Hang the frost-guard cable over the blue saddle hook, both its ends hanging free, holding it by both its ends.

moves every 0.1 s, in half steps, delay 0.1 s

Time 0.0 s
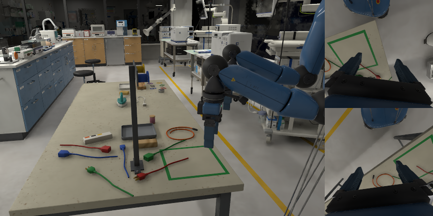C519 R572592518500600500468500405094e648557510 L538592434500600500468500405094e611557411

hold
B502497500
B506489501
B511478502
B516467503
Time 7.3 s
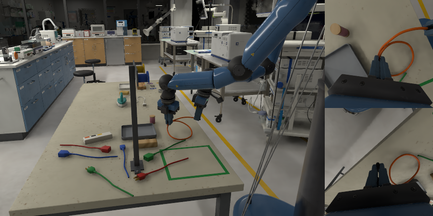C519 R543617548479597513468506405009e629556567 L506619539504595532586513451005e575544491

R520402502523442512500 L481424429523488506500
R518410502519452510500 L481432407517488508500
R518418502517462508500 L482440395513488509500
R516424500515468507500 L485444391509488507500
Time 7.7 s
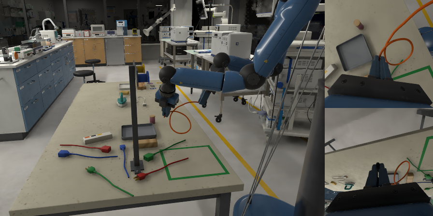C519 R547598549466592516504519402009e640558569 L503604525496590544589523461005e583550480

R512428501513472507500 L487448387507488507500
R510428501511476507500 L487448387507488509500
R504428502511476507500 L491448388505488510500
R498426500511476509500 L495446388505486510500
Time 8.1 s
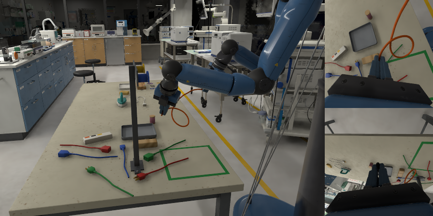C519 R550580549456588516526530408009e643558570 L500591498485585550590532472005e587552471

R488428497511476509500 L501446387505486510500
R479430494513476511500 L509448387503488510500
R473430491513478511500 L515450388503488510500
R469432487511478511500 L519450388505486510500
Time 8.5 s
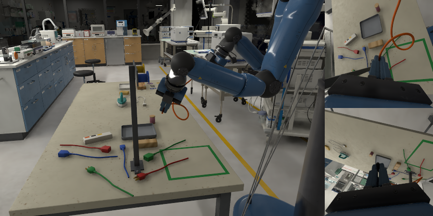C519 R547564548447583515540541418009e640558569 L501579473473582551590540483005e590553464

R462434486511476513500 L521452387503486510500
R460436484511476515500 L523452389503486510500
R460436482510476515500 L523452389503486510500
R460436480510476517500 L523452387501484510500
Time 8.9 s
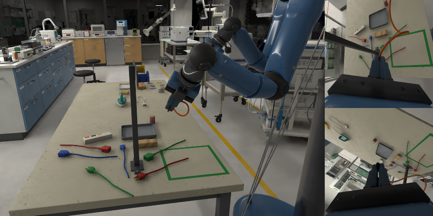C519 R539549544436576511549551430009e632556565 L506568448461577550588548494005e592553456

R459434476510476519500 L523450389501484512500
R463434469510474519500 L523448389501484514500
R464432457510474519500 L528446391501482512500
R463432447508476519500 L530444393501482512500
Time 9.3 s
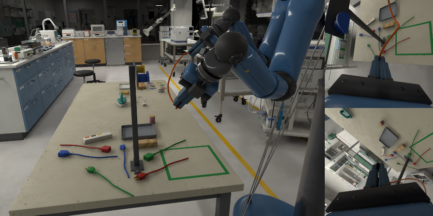C519 R530535538425566503554563445009e625554561 L511557423448573545583556505005e593551447

R460432440508478519500 L530444393501484512500
R455432434510478521500 L528444391501484510500
R449436427514476523500 L523446389501484510500
R439446428517476527500 L513456390503484510500
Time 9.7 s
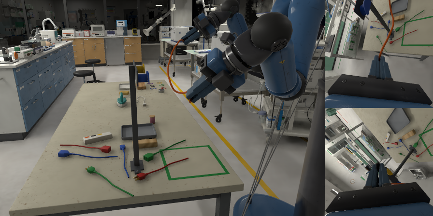C519 R520520524416554494552575459009e616549554 L517544399437567539576563516005e593547434

R422468441519478530500 L482476401507486509500
R408492459521480534500 L448496421511488507500
R402510481521486530500 L421514453508490503500
R407520499516490525500 L408522481506494499500
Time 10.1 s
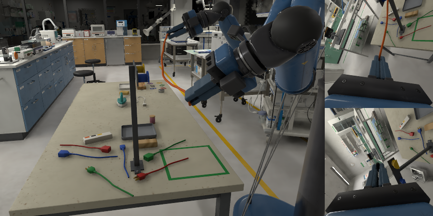C519 R505514513408538488540589478009e610545550 L513540380430561537571566526005e591538421

R426522507512494517500 L419522496506496499500
R449520509509496511500 L442518502
R476510506 L470510503
hold
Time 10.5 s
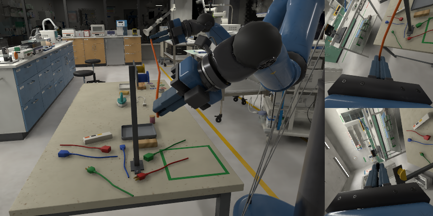C519 R487519513405527486528595490009e606543551 L495545378429560538570564531005e583532418

R504500500
L502500502
hold
hold
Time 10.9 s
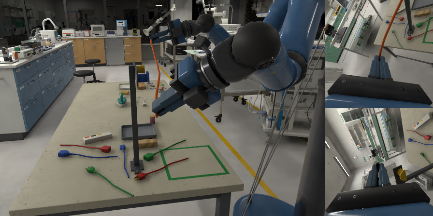C519 R488518513404526486528596490009e605543552 L496545378429559537570565531005e582531418

R498502502 L496500502
R498500504 L496500502
hold
hold
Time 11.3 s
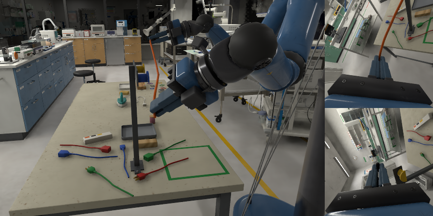C519 R487519513405526486528595490009e605543552 L495545378429560537570564531005e582531418

hold
R500500500
R492498499501498506500 L492496501502500502500
R478490496503496514500 L476490498504500502500
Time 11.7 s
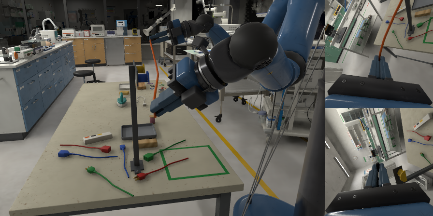C519 R487519513404526486527596490009e605543552 L495545378429559537570565531005e582531418

R466496499508496517500 L462494498506500501500
R456512502507498513500 L456506498504500502500
R456524504503498508500 L456522502504498502500
R462520502 L460534506504496500500
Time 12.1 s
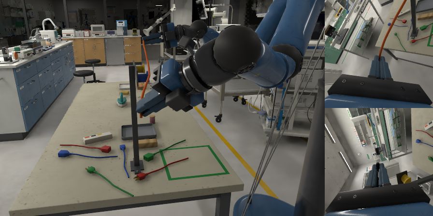C519 R479520513403516485517598495009e603542552 L486545378428557540569564533005e578527416

R470512501 L467542507504496500500
R478502498496500502500 L477546508506498499500
R498496496494498505500 L489550511510498497500
R526500499492498503500 L501552514510500497500
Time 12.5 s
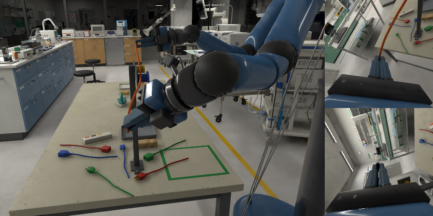C519 R472522512402514483515599493009e599539552 L480555380428556541569562538005e574524416

R550506501490498503500 L512550517508500497500
R564510502492498501500 L516546521506500495500
R570514501492498499500 L518542522506500495500
R574518501490498497500 L519540526506502495500
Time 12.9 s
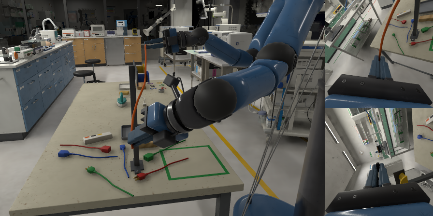C519 R484524513403512481515598487009e607545554 L482567384430555545571557541005e575526418

R572524499489498495500 L517542529504502496500
R566534500485498491500 L517546534504502496500
R550552495481498486500 L515546535506502495500
R527572491480498484500 L511538531506502495500
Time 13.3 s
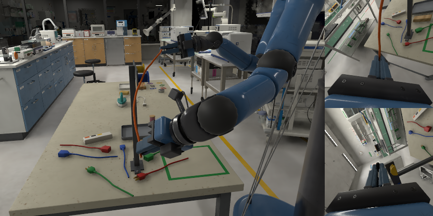C519 R498529513403514479519596479009e620552558 L485575389432556547573554542005e577531422

R509586487480498484500 L505530528504500496500
R500592484482498484500 L502522522502500496500
R498590484486498483500 L502518520500500496500
R498588482488498483500 L500516518
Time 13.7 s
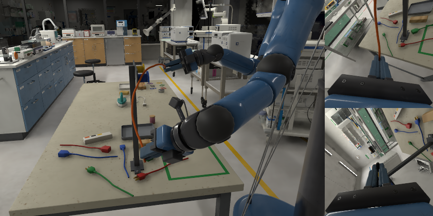C519 R501549509406524474532588464009e625554561 L487583396434557549575550543005e578534425

R496588478490498481500 L502518520498502498500
R494584475490496479500 L504520524
R491580469492496477500 L503520528498504496500
R484578459496498476500 L503520532496504496500
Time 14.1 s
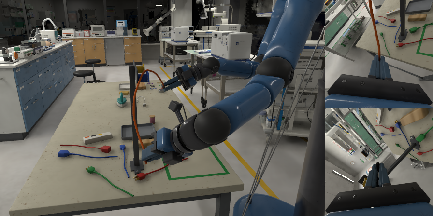C519 R500569504411535470545579458009e623553559 L487587401435559549576549542005e579537428

R479570450498498478500 L505522532494504497500
R476564444500496478500 L505520532494506497500
R472558440500496478500 L505516532496506496500
R470552437500496480500 L507516531496504496500
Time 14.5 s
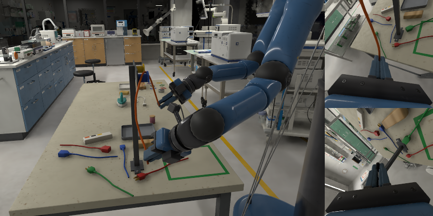C519 R495583495418547468557571458009e613547553 L488591407439562549579549537005e581540433

R472544440500496482500 L507516529496504496500
R475534450501498486500 L504512524496504498500
R483522466501498490500 L504508516498504498500
hold
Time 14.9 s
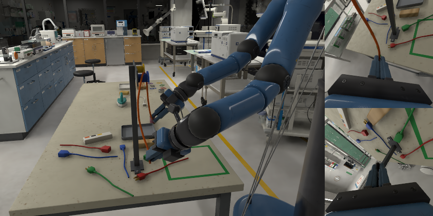C519 R489593482425557466567562459009e597533541 L489594413442565548581548533005e582543438

hold
hold
hold
R500500500
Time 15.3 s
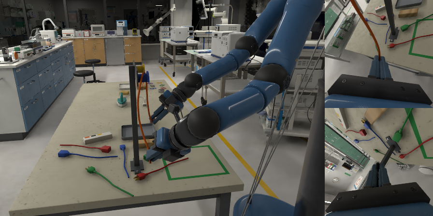C519 R488594480427559466568561460009e594529539 L489595414442566549582548532005e582543438

hold
hold
L502498500
hold
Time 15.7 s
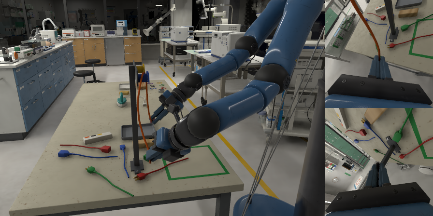C519 R488594480427559466568561460009e594529539 L489595414442566549582548532005e582543438

hold
hold
R500500500500500500515 L500500500500500500519
hold
hold
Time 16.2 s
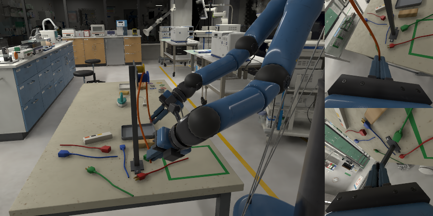C519 R488594480427559466568561460009e594529539 L489595414442566549582548532005e583544438

hold
hold
hold
hold
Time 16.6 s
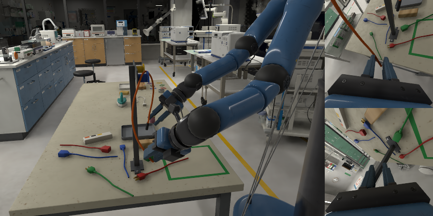C519 R488594480427559466568561460024e594529539 L489595414442566549582548532024e582544438

hold
hold
hold
hold
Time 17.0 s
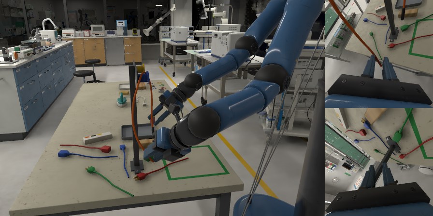C519 R488594480427559466568561460024e594529539 L489595414442566549582548532024e582544438

hold
hold
hold
hold
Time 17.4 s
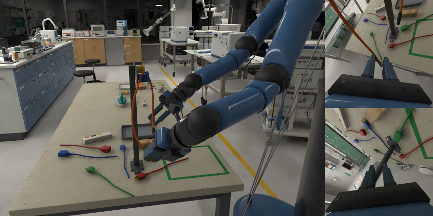C519 R488594480427559466568561460024e594529539 L489595414442566549582548532024e582544438

hold
hold
hold
hold
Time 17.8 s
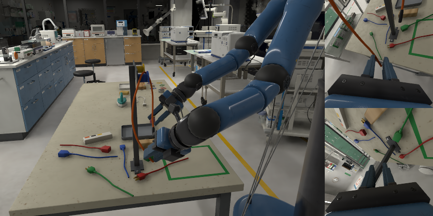C519 R488594480427559466568561460024e594529539 L489595414442566549582548532024e582544438

hold
hold
hold
hold
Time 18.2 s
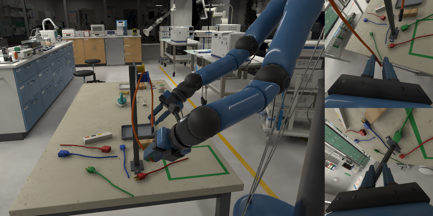C519 R488594480427559466568561460024e594529539 L489595414442566549582548532024e582544438

hold
hold
hold
hold
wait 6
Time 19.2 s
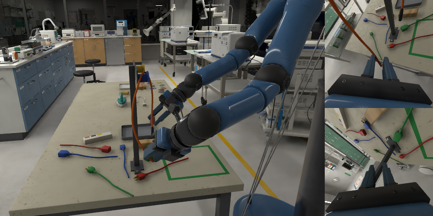C519 R488594480427559466568561460024e594529539 L489595414442566549582548532024e582544438

hold
hold
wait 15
R502500502502500500535 L502500500498500500534
R507502505514494499500 L505500493484502500500
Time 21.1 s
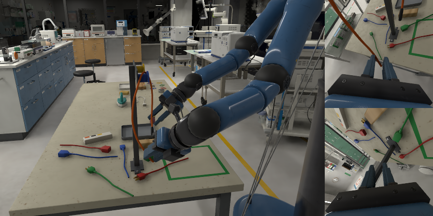C519 R488594480427559466568561460024e594529539 L489595414442566549582548532024e582544438

R513502513528490497536 L511500487470504497536
R527494528530490497500 L523492472470504497500
R542488540526492497500 L536484456476502498500
R549478548516496498500 L543472448486502499500
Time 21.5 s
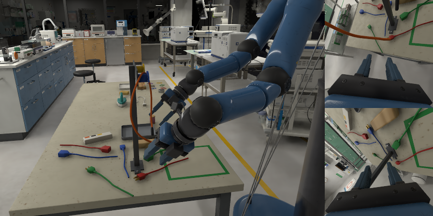C519 R492594484430566473572566476053e597533540 L493594409445575536583552521049e585546441

R551466551502502500500 L547458441498500500500
R547464550494504501500 L543456442506498499500
R538468541494504501500 L536462452
R525476528 L523472468504500500500
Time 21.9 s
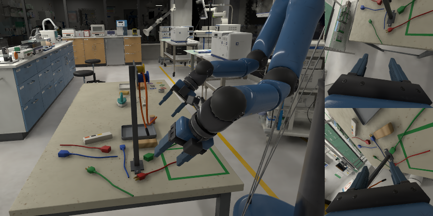C519 R503587495430567474572566477060e611546550 L503585397444575535583552520060e588546437

R510490515 L509488485
R500498504 L500498498500500500500
hold
L500500500
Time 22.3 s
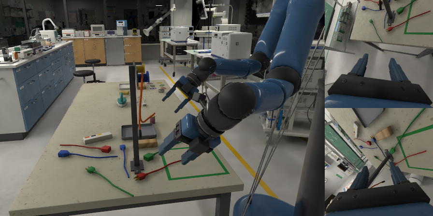C519 R505585497430567474572566476060e615548553 L505583394444575536583552521060e589545434

hold
L502498500
R502498500 L502498500
R502498500
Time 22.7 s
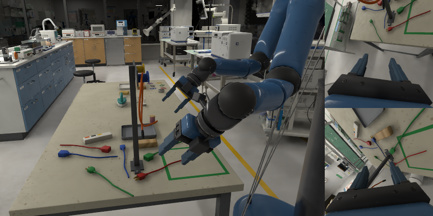C519 R505585497430567474571566476060e615548553 L505583394444575536583552521060e589545434

hold
hold
hold
hold
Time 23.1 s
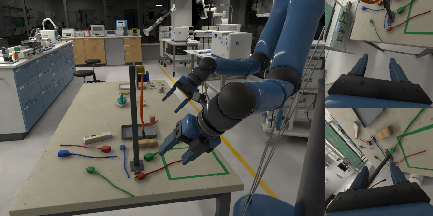C519 R506584497430567474572566476060e615549553 L505583394444575536583552521060e589545434

hold
hold
hold
hold
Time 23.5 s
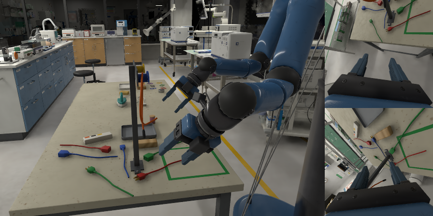C519 R506584497430567474571566476060e615549553 L505583394444575536583552521060e589545434

hold
hold
hold
hold
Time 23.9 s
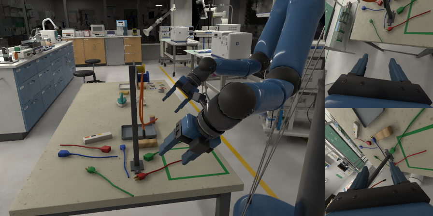C519 R506584497430567474571566476060e615549553 L505583394444575536583552521060e589545434

hold
hold
hold
hold
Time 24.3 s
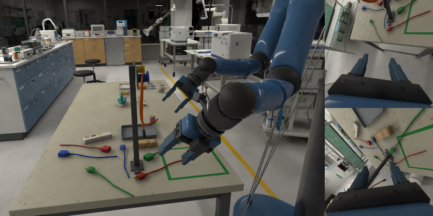C519 R506584497430567474571566476060e615549553 L505583394444575536583552521060e589545434

hold
hold
hold
hold
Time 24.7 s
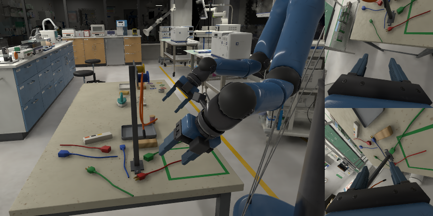C519 R506584497430567474571566476060e615549553 L505583394444575536583552521060e589545434

hold
hold
hold
hold
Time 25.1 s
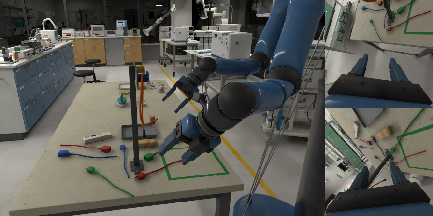C519 R506584497430567474571566476060e615549553 L505583394444575536583552521060e589545434

done
